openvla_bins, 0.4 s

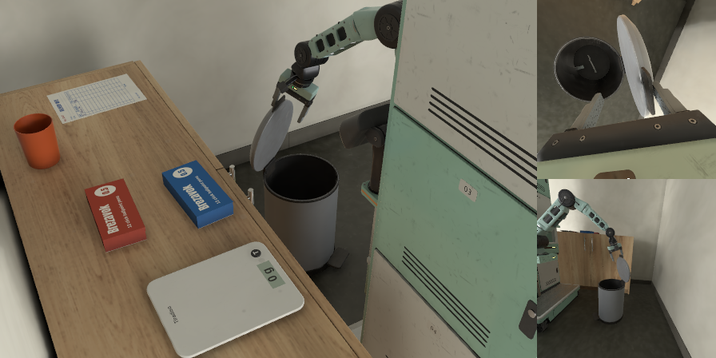R 58 -209 1848, -28 63 73, -83 -54 15, 84. Camera 1589, -2 -78 -63

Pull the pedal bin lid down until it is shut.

183 175 128 144 109 151 194
